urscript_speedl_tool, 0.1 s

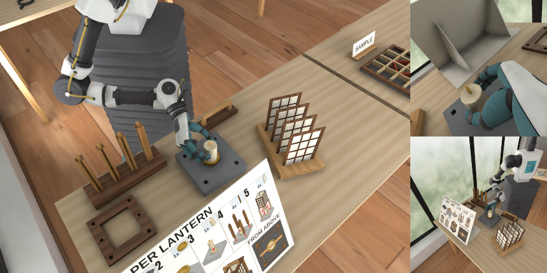R -12 735 524, 79 54 -28, -35 2 -94, 46, tips 15 16 124, 24 77 126, 7 77 125, -10 42 56, -22 42 51. Base. Camera 833, -3 79 61, 100 3 0

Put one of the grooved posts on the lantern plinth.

speedl(in_tool([0.000, 0.000, 0.000, 0.00, 0.00, 0.00]), a=5)
rq_move(121)
set_thumb([-0.001, 0.013, -0.001])
set_index([0.000, 0.000, 0.000])
set_middle([0.000, 0.000, 0.000])
set_ring([0.000, -0.011, 0.025])
set_little([0.000, 0.000, 0.000])
set_base([0.000, 0.000, 0.00])
